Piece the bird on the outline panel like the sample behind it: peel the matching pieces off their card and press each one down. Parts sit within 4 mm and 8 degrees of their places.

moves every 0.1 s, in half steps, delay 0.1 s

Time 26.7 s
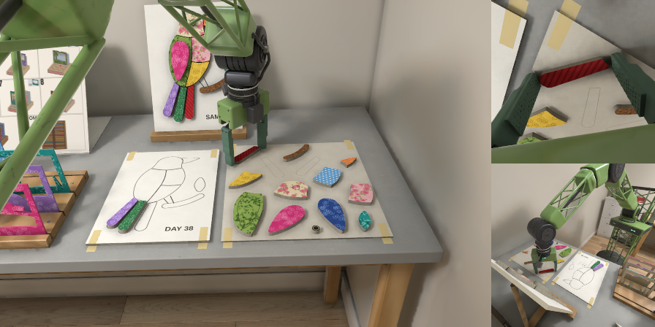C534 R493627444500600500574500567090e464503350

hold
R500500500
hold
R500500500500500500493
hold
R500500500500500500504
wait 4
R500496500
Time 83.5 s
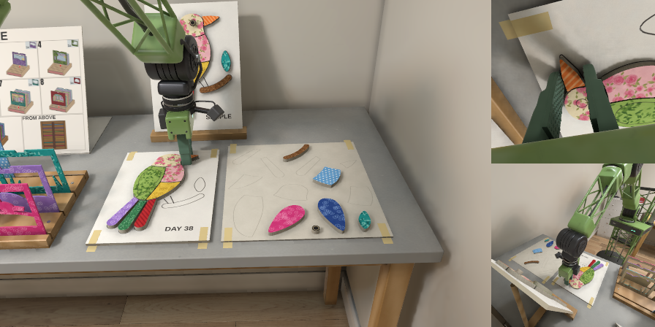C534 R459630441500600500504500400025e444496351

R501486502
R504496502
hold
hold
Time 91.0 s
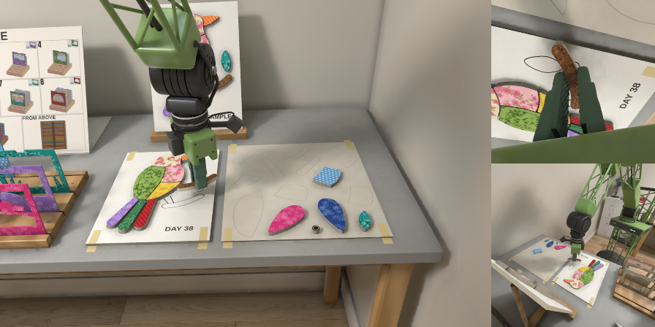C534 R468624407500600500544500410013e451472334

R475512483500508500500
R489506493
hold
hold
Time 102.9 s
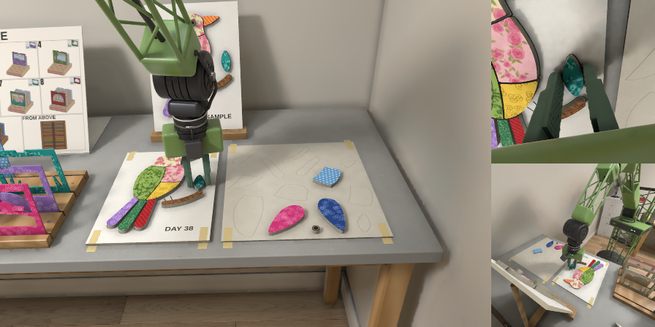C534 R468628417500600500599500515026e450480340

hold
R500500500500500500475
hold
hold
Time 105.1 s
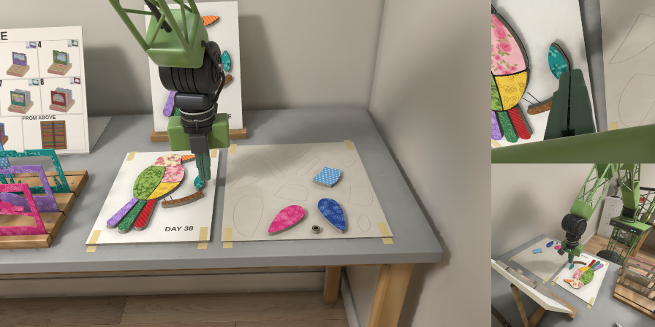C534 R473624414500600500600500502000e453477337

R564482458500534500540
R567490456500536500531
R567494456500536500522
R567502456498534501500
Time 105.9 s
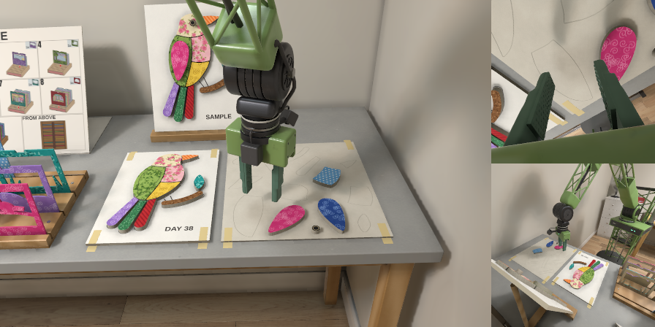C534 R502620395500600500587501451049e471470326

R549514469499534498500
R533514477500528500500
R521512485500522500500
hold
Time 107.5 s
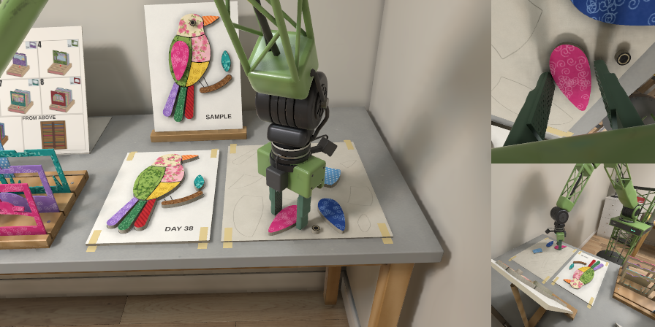C534 R512629388500600500571500430049e481474325

hold
hold
hold
R500500500
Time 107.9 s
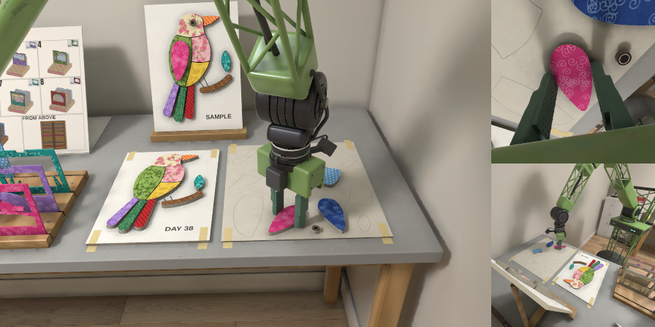C534 R512629388500600500571500430041e481474325

R498502501500500500493
R500500500500500500504
hold
R500500500
hold
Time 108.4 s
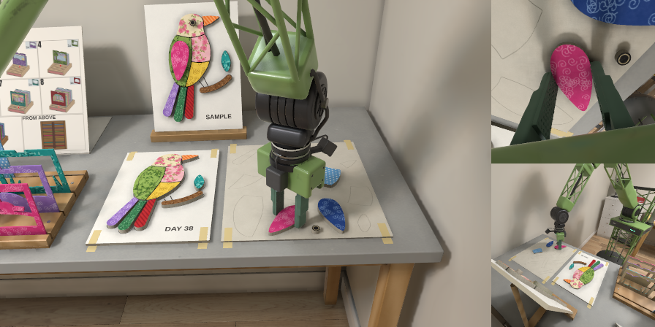C534 R512629388500600500571500430041e481474325

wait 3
R500496500
R498492501
R489484505500496500500
R476478510500492500500
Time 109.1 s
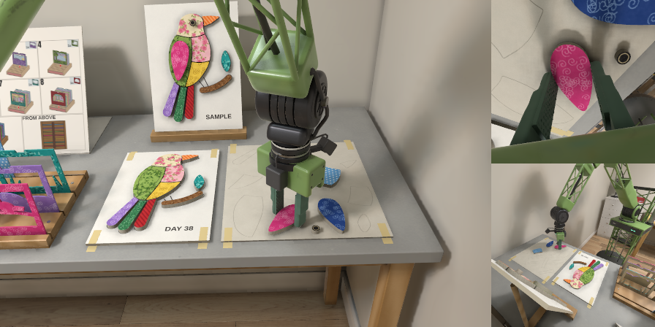C534 R512628388500600500571500430041e480474325

R456474520500488500500
R440476528500484500500
R422480537500480500500
R412482540500480500500
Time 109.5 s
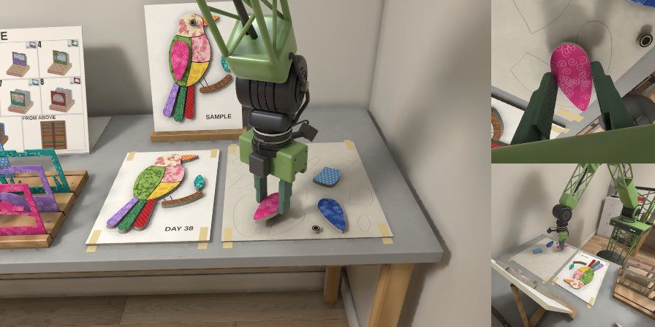C534 R503623393500600500577500436041e473471325

R407490544500480500500
R407496544500480500500
R407500544500480500500
R407500544501480502500
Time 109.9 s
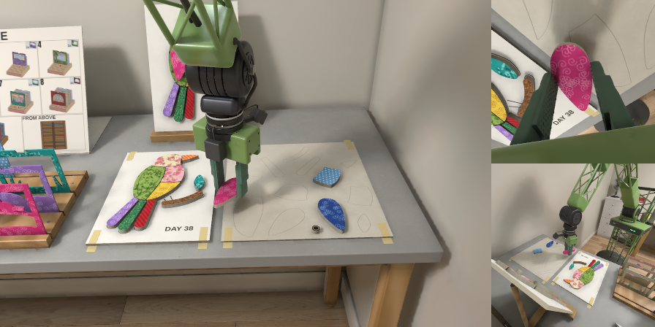C534 R483621402500600500586500449041e460470330

R407500544501480502500
R409502542500480500500
R407500544500480500500
R409500542500480500500
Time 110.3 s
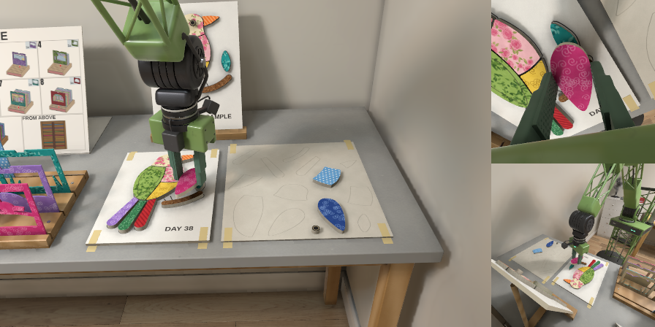C534 R462621411500600500593500463041e447472335

R419504536500480500500
R435510531501480502500
R454510521501484502500
R472510512500488500500
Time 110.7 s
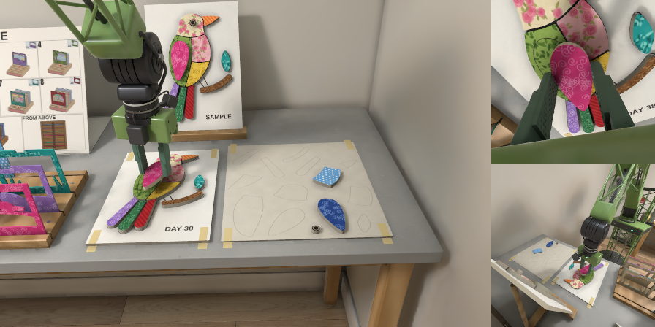C534 R445622419500600500597500478041e435476339

R487506506500492500500
R497504502
hold
hold
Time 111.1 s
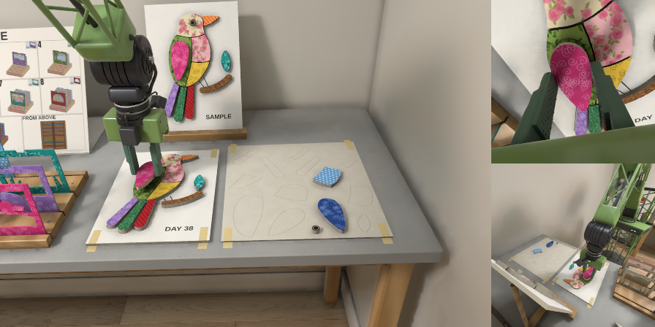C534 R441623421500600500599500484041e433477341

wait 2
R500502500
R500506500
R500512500
R500514500
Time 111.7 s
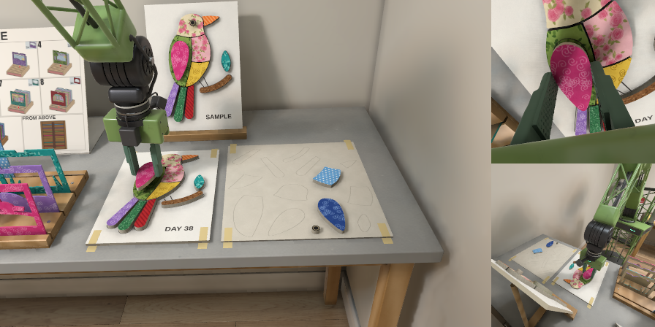C534 R441624421500600500599500484041e433478341

R500512500
R500508500
hold
R500500500500500500510
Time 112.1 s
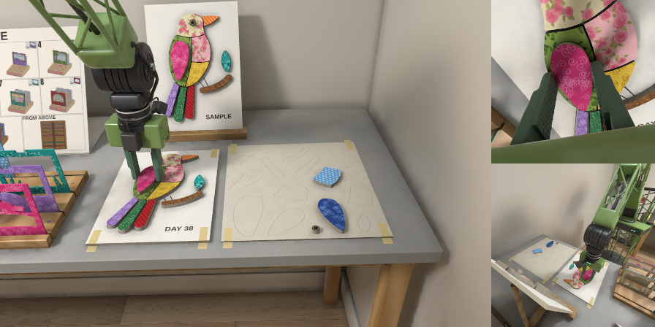C534 R441627421500600500599500484041e433479342

R500500500500500500505
hold
hold
hold
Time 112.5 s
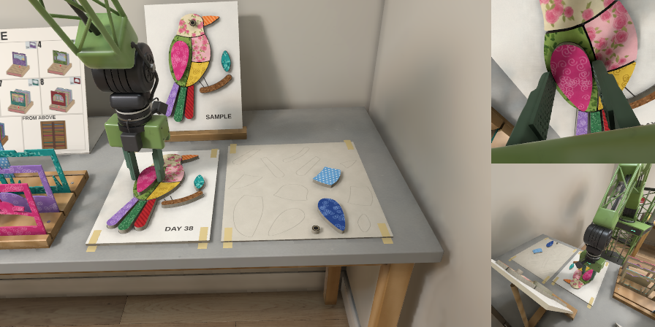C534 R441627421500600500599500484046e433479342

hold
R500492500
R500484500
R500486496
R500496493
hold
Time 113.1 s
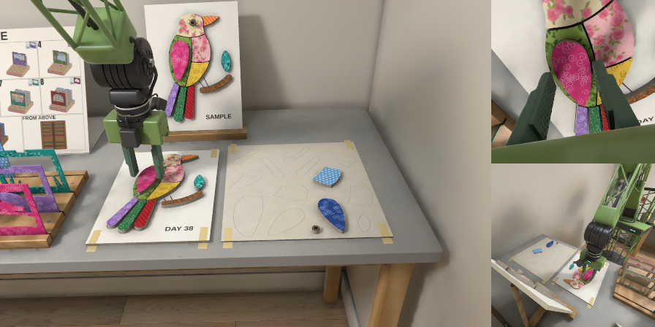C534 R441624421500600500599500484046e433477341

hold
R500500500500500500460
R499500498500500500460
R500500500500500500460
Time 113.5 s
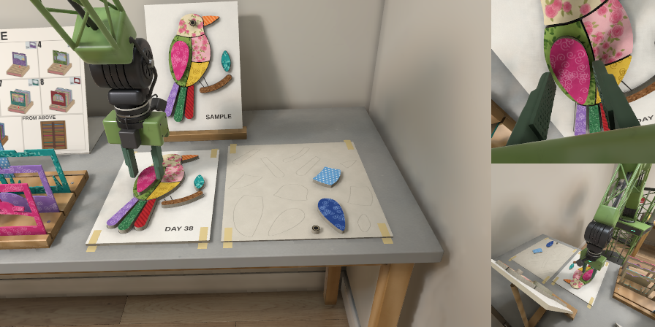C534 R441624420500600500599500484044e433477341

R500500500500500500466
hold
hold
R500502500
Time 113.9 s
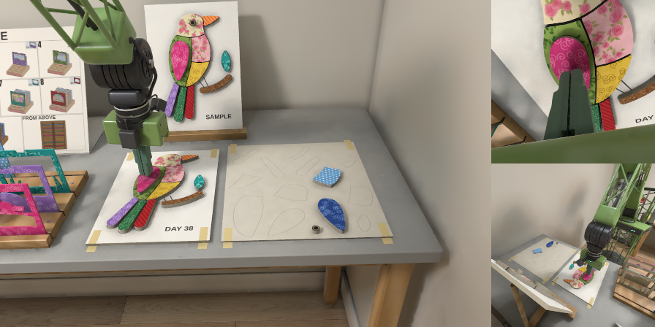C534 R441624420500600500599500484000e433477341

R500512500
R500520500
R500520500
R500512500
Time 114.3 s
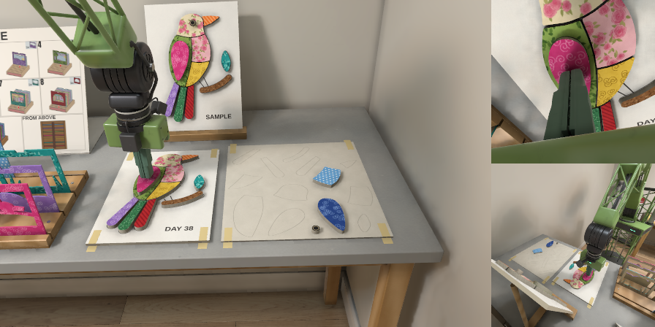C534 R441627420500600500599500484000e433479342

R500510500
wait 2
R500502500
R502494499
R511484495
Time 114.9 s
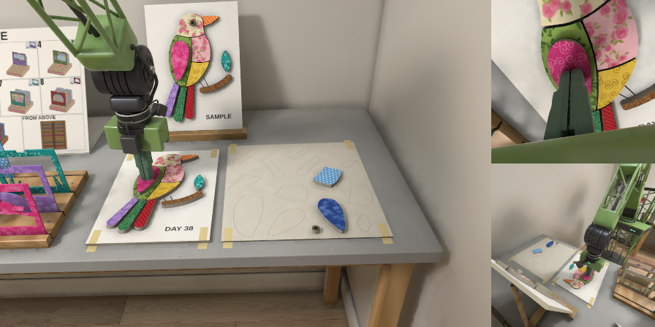C534 R441627420500600500599500484000e433479342

R524478490
R544478480500498500500
R561482469500498500521
R579486460500498500500
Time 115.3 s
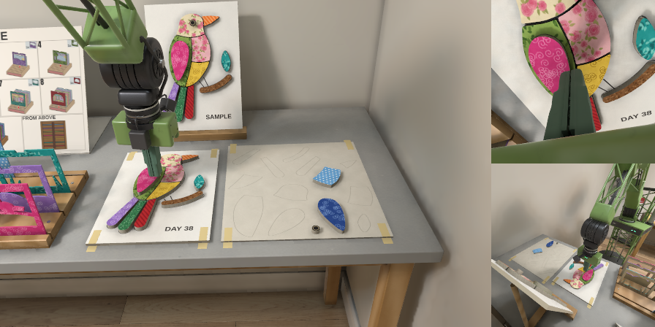C534 R448623417500600500599500485000e436476339

R590494456500498500500
R594500454500498500500
R594500454500496500500
R594500454
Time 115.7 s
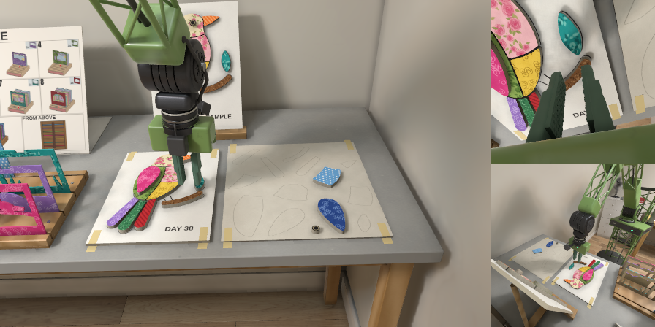C534 R467622407500600500599500486021e449471334

R595500455499498498500
R594500454499498498500
R594500454500498500500
R595500453500498500500
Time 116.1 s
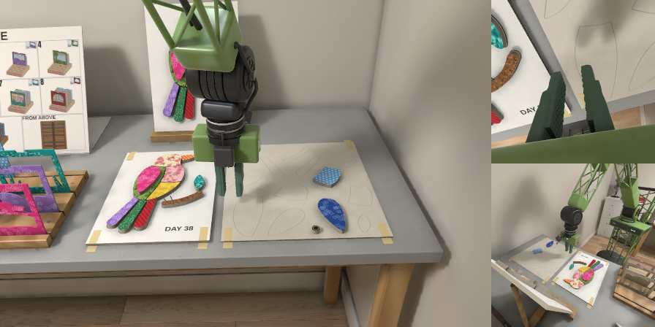C534 R488622397500600500599500488021e462469328

R594500454
R594500454500498500500
R592502455500496500500
R582508461
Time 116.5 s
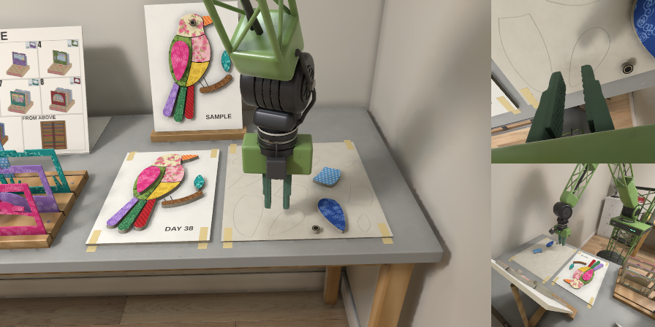C534 R509622387500600501599500490021e476468322

R565514469499498498500
R547514478499498498500
R528510485
R515506493500498500500
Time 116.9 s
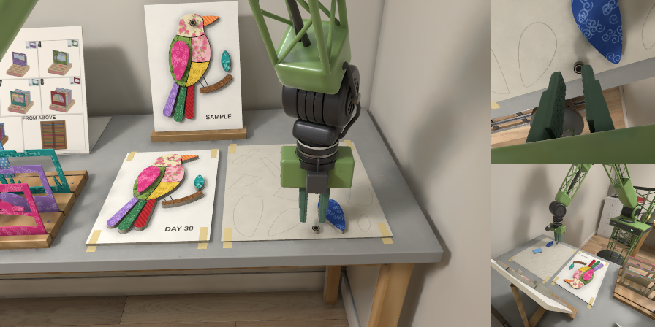C534 R522624381500600500600500492021e486470318

hold
hold
hold
R500512500
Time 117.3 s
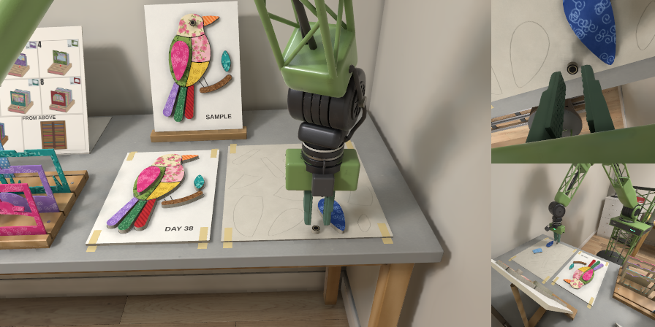C534 R523625380500600500600500492021e487471318

R500524500
R498528501
R498520501
R500512500
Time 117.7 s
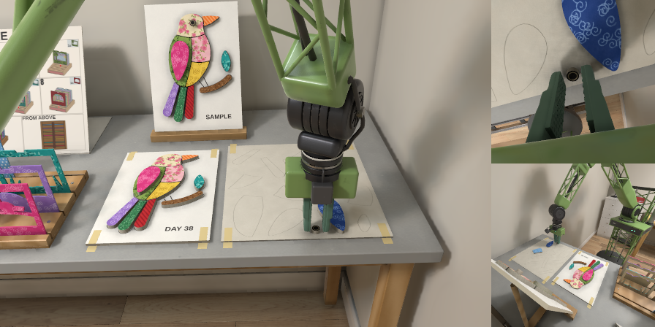C534 R523629380500600500600500492021e488473320

R500506500
hold
R500500500500500500488
hold
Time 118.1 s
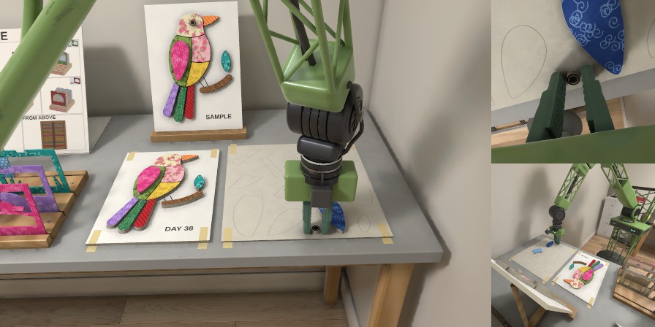C534 R523630380500600500600500492021e489474320

hold
hold
hold
R500500500500500500495
R500500500500500500504
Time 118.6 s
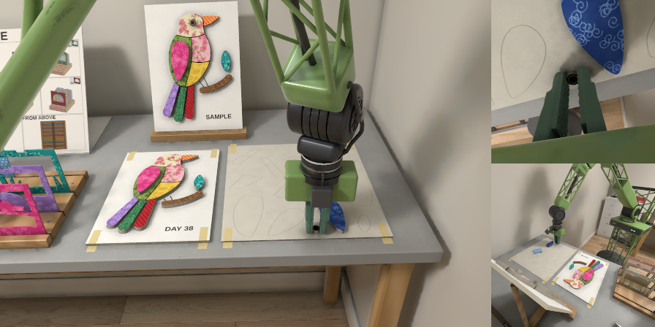C534 R523630380500600500600500492013e489474320

hold
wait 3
R500496500
R498492501
R491484508500502500500
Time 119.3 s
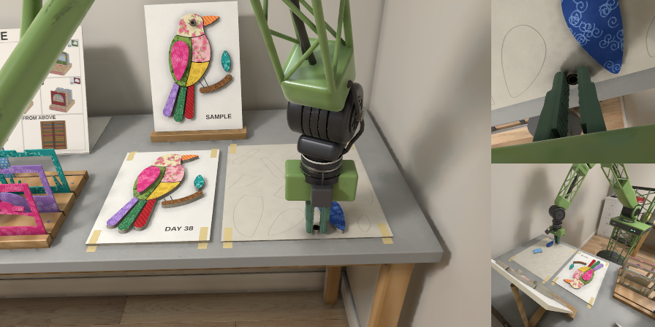C534 R523630380500600500600500492013e489474320

R478478518500504500500
R461476531500506500500
R446476545500510500500
R430478558500510500500
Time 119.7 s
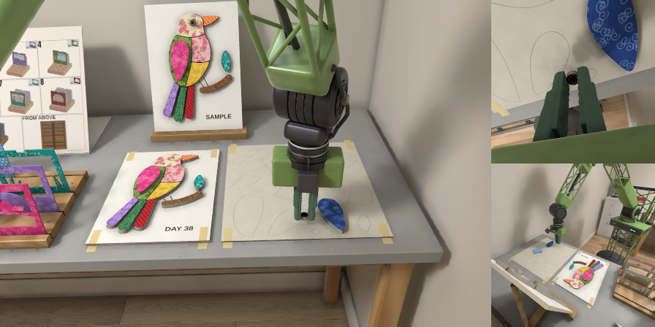C534 R517625385500600500599500489013e484472321

R421482566500510500500
R416490569500510500500
R417498570500510500500
R416502569500510500500
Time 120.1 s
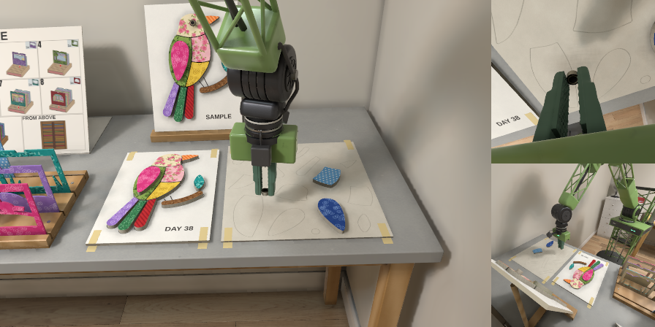C534 R499622400500600500598500481013e472472327

R416502569501510502500
R417500568501510502500
R417500568500510500500
R416500569500510500500
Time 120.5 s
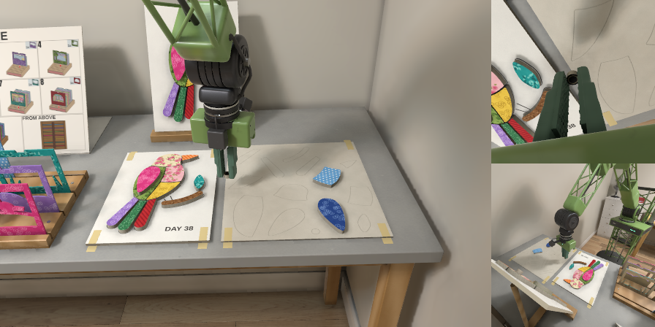C534 R479622416500600500596500472013e457478337

R416500569500510500500
R417500568501510502500
R419502567503510501500
R429506560502510499500
